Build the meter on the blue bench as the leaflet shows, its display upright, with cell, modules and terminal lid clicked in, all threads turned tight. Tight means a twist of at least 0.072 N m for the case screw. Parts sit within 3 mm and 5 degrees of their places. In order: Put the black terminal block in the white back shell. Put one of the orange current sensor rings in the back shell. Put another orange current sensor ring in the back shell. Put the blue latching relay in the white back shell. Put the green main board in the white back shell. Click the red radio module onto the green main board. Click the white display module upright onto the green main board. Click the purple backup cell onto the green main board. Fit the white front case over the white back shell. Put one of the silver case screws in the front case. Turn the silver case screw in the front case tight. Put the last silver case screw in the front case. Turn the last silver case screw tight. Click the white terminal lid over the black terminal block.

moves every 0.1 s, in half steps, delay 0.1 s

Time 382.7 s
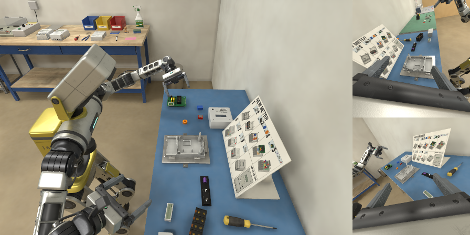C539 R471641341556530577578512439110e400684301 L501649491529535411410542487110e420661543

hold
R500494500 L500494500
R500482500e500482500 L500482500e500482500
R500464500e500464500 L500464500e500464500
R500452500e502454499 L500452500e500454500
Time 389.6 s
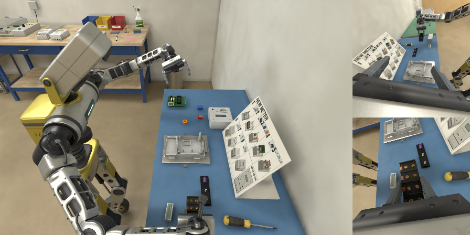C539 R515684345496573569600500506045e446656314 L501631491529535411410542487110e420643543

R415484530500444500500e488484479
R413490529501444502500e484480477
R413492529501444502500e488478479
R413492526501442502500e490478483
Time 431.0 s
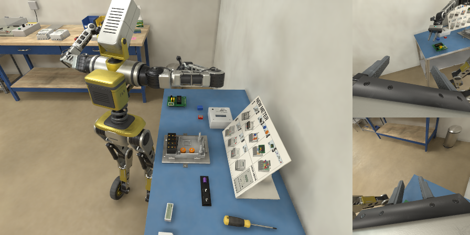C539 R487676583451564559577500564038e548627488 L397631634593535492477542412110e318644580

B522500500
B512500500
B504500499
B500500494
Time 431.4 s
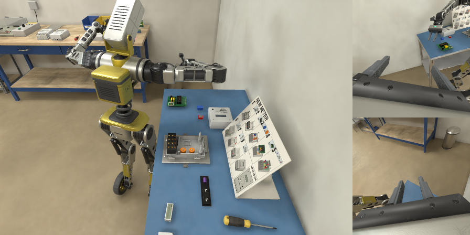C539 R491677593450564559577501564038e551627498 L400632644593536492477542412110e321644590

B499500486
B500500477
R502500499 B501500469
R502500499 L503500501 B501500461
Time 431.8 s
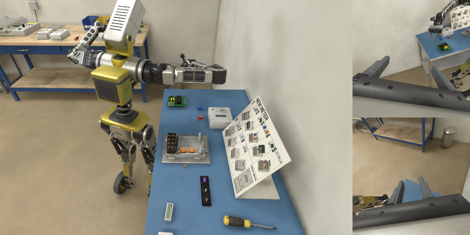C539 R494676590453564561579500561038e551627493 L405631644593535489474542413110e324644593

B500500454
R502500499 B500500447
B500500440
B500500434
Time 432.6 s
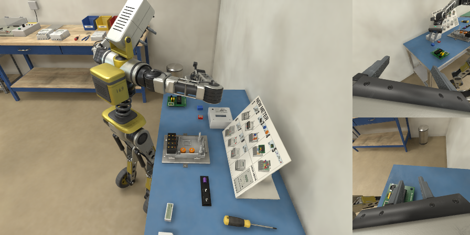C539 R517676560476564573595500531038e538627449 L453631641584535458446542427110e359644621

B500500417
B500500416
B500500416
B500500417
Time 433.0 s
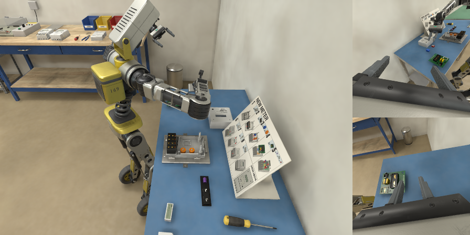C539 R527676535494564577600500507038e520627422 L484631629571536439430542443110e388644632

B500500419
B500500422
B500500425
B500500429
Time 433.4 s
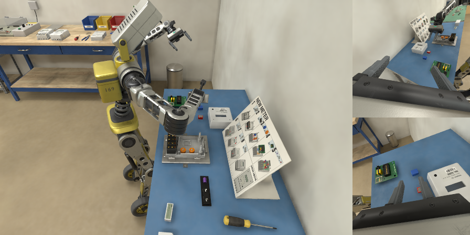C539 R531676508513564576599500483038e497627401 L512631610554536424418542461110e419644636

B500500433
B500500439
B500500446
B500500453
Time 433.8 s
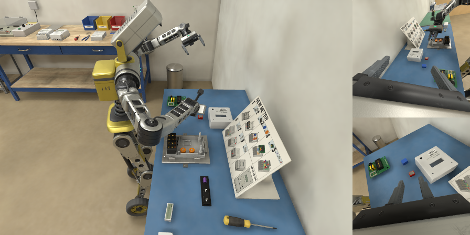C539 R529676486528564572593500463038e474627388 L531631590538536414412542479110e445644634

L499500503 B500500460
B500500468
B500500476
R501500502 B500500484
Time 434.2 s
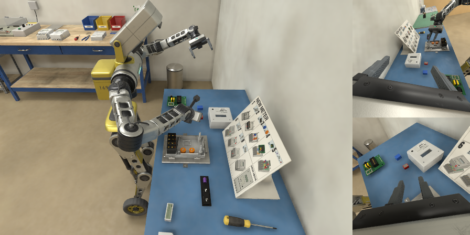C539 R525676473537564568588500452038e459627382 L540631576527536410410542490110e460644630

L499500503 B500500492
R501500502
hold
hold
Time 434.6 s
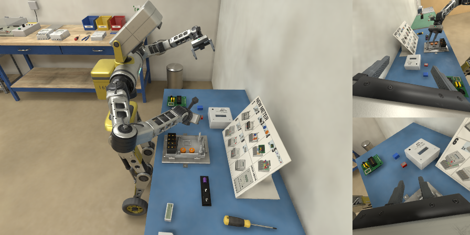C539 R524676470539564566586500450038e455627381 L542631572524535410410542492110e464644629

hold
R523494472500512500500 L498528485503500505460
R546488444500524500500 L498560469507500512460
R564484424500534500500 L498584457510498517464
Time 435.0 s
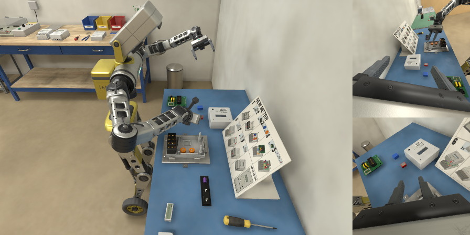C539 R526676468541564565585500447038e455627381 L541633571524536410409541492096e464644629

R572484415500540500500 L496592454511498519500
R577482407500542500500 L494600452512498521500
R575482408500542500500 L494602452512500521500
R572484410498540501500 L494602452512500521500
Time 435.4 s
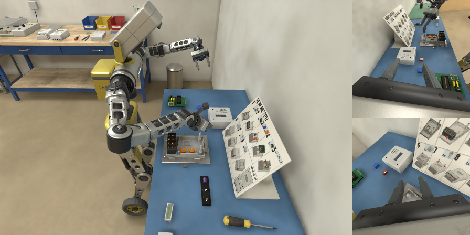C539 R541672450557564552567501426038e452627380 L541653562519547414404529494060e464649627

R565484419497536499500 L494600452512498521500
R549488438499528498500 L494600452512498521500
R531492458500518500500 L494598452512498521500
R517496478500510500500 L495594456511498519500
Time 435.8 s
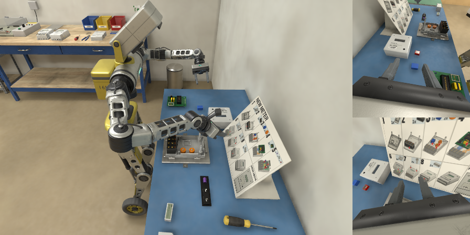C539 R554669433568564535546500411038e453626380 L540674551512557418401514496060e467655623

R508498490 L495584461510498517500
L497562472507498512500e516514481
L498538480504500507500
L499518491502500503500
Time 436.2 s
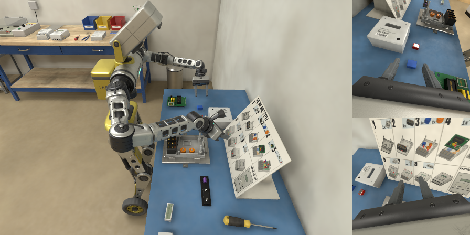C539 R556669430569564532542500409038e454626380 L539692543505563423400502495060e471660618

L500508496
hold
hold
hold
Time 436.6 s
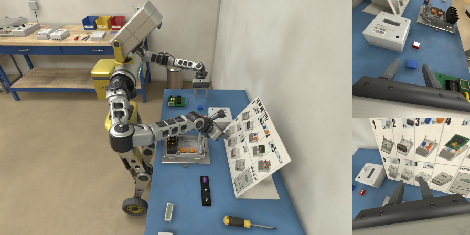C539 R556669430570564532542500409038e454626380 L538695541504564423400500495060e472661617

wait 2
L497516488501500502500
L493536474503502501500
L492548467
L492548472500502500500
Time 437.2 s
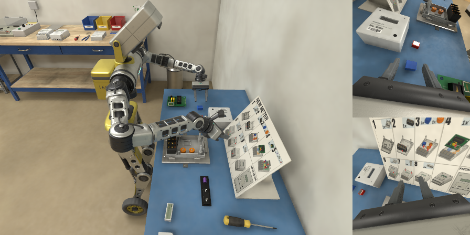C539 R556669430570564532542500409038e454626380 L538699538503565424400500496060e473663615

L495540480
L497530488
L501516495
L502508499
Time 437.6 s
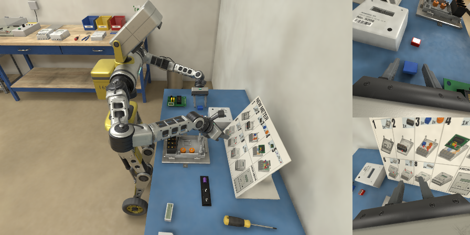C539 R556669430570564532542500409038e454626380 L537707534502564424400500497060e473667612

hold
hold
hold
L499500498500500500460
L500500500500500500460
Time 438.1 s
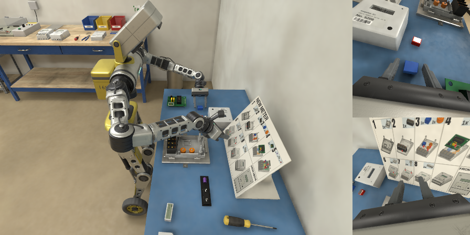C539 R556669430570564532542500409038e454626380 L537708534503565424400500497060e473667612

L500500500500500500460
L500500500500500500490
L500500500500500500490
L500500500500500500490
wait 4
L500470500
L499440498
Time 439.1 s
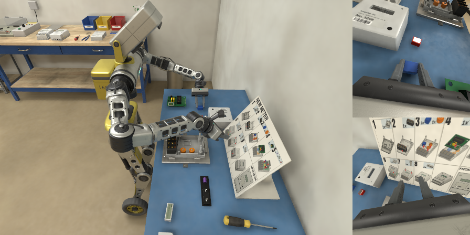C539 R556669430570564532542500409038e454626380 L537708534503564424400500497035e473667612

L499418491
L494416478
L487432447500502500500
L479456422
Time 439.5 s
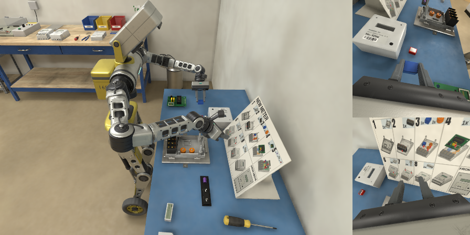C539 R556669430570564532542500409038e454626380 L536692532503565424400500496035e475662614

L474478406e535502465
L475492403e533504462
L474498402500502500500
L472498403
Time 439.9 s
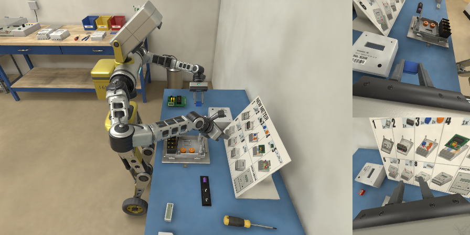C539 R556669430570564532542500409038e454626380 L531687513502565424400500497035e482662607

L472500403
L472500403
L474500402
L475500403
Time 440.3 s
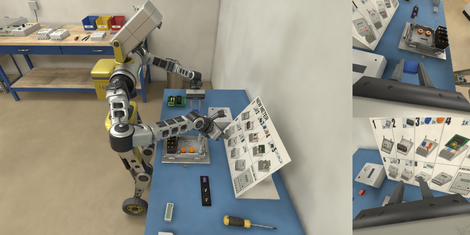C539 R556669430570564532542500409038e454626380 L525687492501565424400500498035e489665595

L473500404500502500500
L473500404e523502426
L475504403e519502423
L475510403e511504421
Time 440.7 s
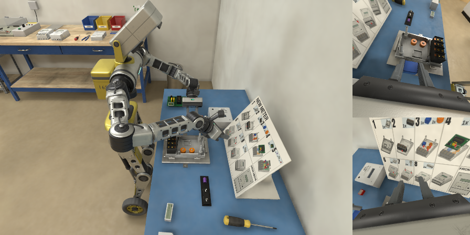C539 R556669430570564532542500409038e454626380 L520687471500565424400500499035e494666579

L475524412e501510425
L478538425e494514436
Re498496501 L486546453
L494542478
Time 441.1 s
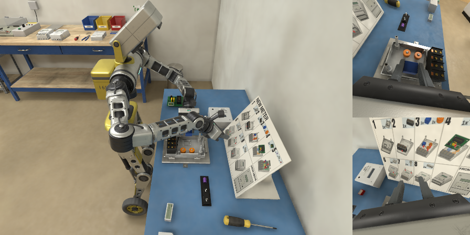C539 R556669430570564532542500409038e454626380 L514692452500565424400500499035e495668562

L498528497498502501500
L500514500
L501504502500500500500
hold
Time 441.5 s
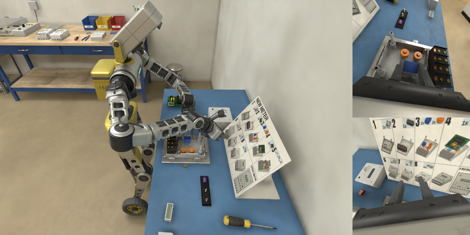C539 R556669430570564532542500409038e454625380 L514698449499565424400499500035e493671560

hold
hold
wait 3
L499512503
L496524505
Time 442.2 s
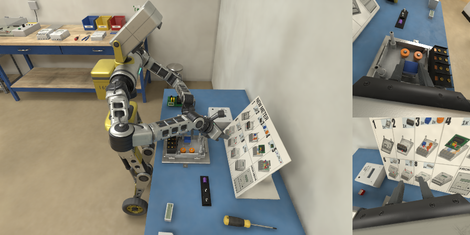C539 R556669430570564532542500409038e454625380 L514698449500565424400500500035e493671560

L497524502
L498516501
L500514500
L500514500
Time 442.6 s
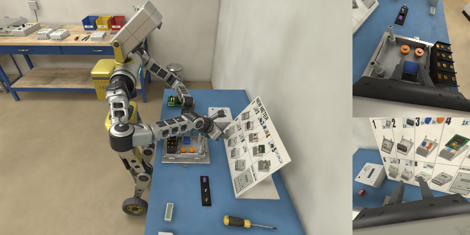C539 R556669430570564532542500409038e454625380 L513702450500565424400500500035e492673560

hold
L500502500
hold
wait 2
L500502500500500500510
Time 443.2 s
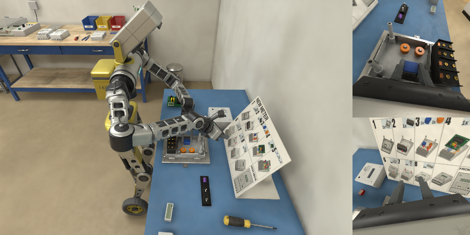C539 R556669430570564532542500409038e454625380 L513704450500565424400500500035e491673560

L500502500500500500509
L500500500
hold
hold
hold
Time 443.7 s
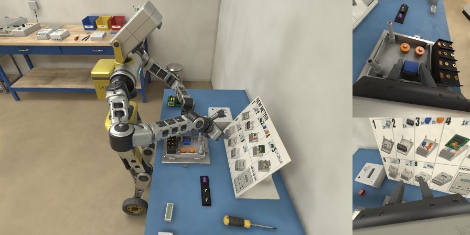C539 R556669430570564532542500409038e454625380 L513704450500565424400500500044e491674560

R486504527498492501540 L501470502
R473510556498486501540 L504444511500498500500
R465514577498480501540 L513446546500488500500
R460516585498478501518 L525464581500480500500e479524562
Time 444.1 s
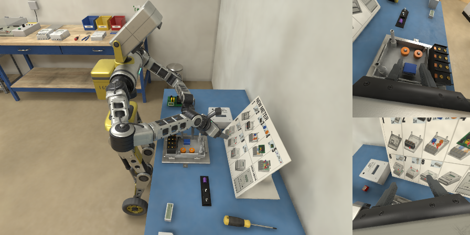C539 R553670438567565536548500412078e454626381 L514696452501564424400500498044e493672561

R457516591498476501500 L534474599500476500500e454548563
R453518596498474501500 L536480602500474500500e445552552
R453518596498474501500 L535480600500474500500e441550542
R453518596498474501500 L533482602500474500500e440546532
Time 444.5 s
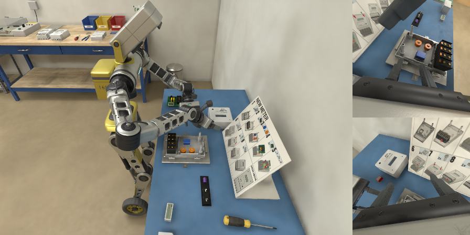C539 R543674458559566547563499423096e459626382 L521691473515564425402500480044e485679574

R453518596499474503500 L534480603500474500500e441542522
R451518597499474503500e550496526 L536482602500474500500e444538512
R450518595497474502500 L536482602501474502500e447534501
R452516594498474501500 L534482603503474501500e453530491
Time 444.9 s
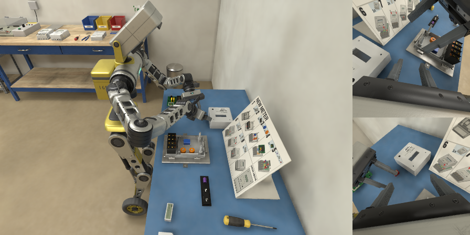C539 R533678478548567556577499436096e468626386 L528686494529564429407500462044e473688580

R452518594498474501500 L534480603502474499500e459526483
R452518594498474501500 L534480603500474500500e466522474
R452518594498474501500 L535482605500474500500e478514483
R452518594498474501500 L532482604500474500500
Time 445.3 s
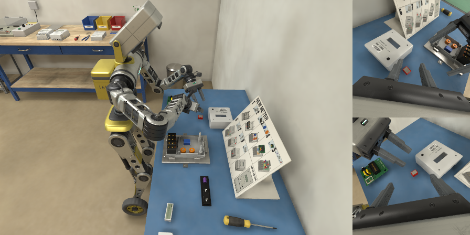C539 R523681499536569563588498452096e481627395 L535682516542564436416500445044e464693577

R452518594498474501500 L532480604501474502500
R452518594497474502500 L532480604501474502500
R452518594497474502500e555510579 L534480603500476500500
R451518593499474503500e548510583 L534480603500476500500
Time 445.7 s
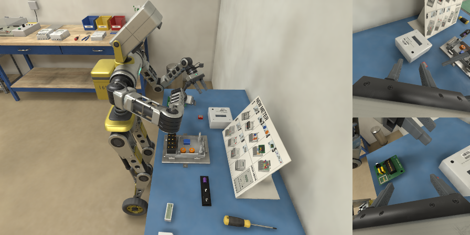C539 R512685519522571567595499470096e494631409 L542677539553565445428500431044e463693581

R452516592498474501500e542508589 L533480606502474499500
R453516589498474501500e536506591 L532480604502474499500
R457514580498478501500e527506580 L532478604500474500500
R465514566498482501500e518508569 L530478601500474500500
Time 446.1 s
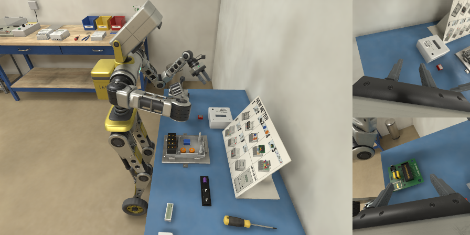C539 R502689539508572569599499489096e503632428 L549673561562565456442500419044e464690589

R476508545500488500500e510506548 L527480591500476500500
R486506527500492500500e506500529 L523486577500480500500
R494502513 L516490553502488499500
R499500505 L510494532502492499500
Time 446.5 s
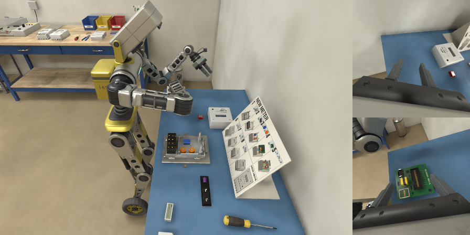C539 R497691547502572569600500497096e506633440 L554669580568564466456500410044e466686594

L505496516
L501498506
L501500502
hold
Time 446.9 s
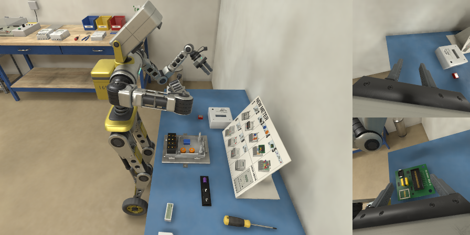C539 R497691548503572569600500497096e506633440 L555668583569564468458500409044e467685596

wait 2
R497518511501498502500
R496536524501496502500
R496548528500496500500
R497548525
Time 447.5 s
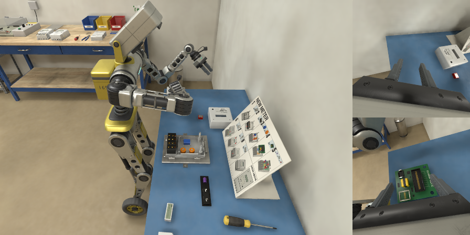C539 R497694550501572570600500498096e506636443 L555668583569564468458501409044e467685596

R497540518500498500500
R499528510
R500516504
R499508503
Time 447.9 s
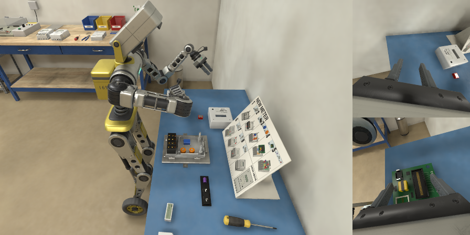C539 R496703554500572569600500500096e506642448 L555668583569564468458500409044e467685596

hold
hold
hold
R500500500500500500460
R500500500500500500460
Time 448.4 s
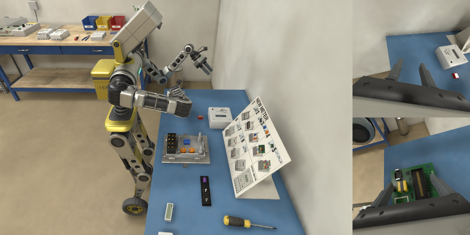C539 R496704555500572569600500500096e506643448 L555668583569564468458500409044e467685596

R502500499500500500460
R499500498500500500490
R500500500500500500490
R500500500500500500490
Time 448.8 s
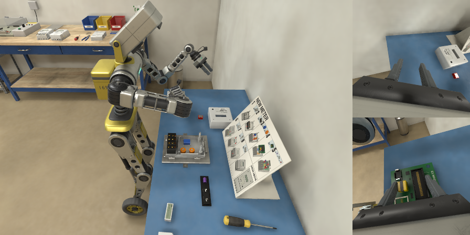C539 R496704554500572569600500500071e506643448 L555668583569564468458500409044e467685596

Re501494502
hold
hold
hold
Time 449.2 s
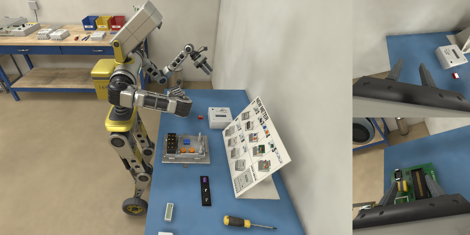C539 R496704554500572569600500500071e506643448 L555668583569564468458501409044e467685596

hold
R500470500
R500438500
R501414497e508440490
R501404490e506426487
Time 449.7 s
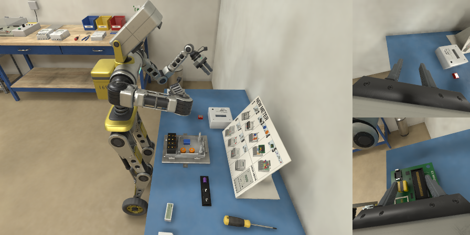C539 R496698554500572569600500500071e506639447 L555669583569564468458500409044e467685596

R505412466
R510430438
R514456415
R516478402e471480398
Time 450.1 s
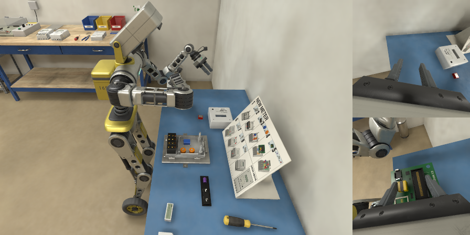C539 R497680547500572569600500500071e506625439 L555668583569564468458500409044e468685596

R515494397e463488396
R517500396e454490397
R517504396
R517504396
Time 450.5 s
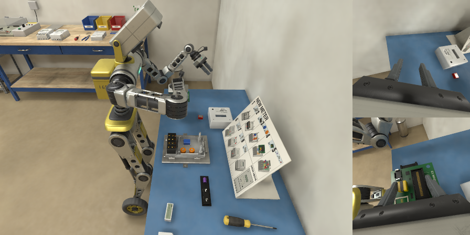C539 R501677526500572570600500500071e499622417 L555668583569564468458500409044e467684596

R517504396
R516502395
R516502395
R515502397
